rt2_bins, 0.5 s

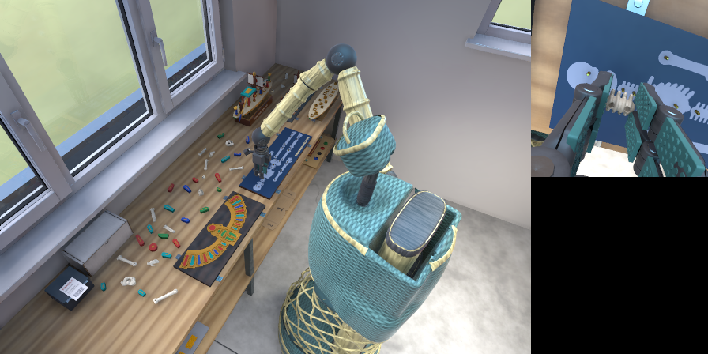R 623 -128 78, 0 1 -100, 23 -97 -1, 25. Base. Camera -178 785 1348, 44 -52 -73, -76 -65 1

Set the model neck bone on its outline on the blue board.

0 125 118 120 128 128 125 208 128 128 128
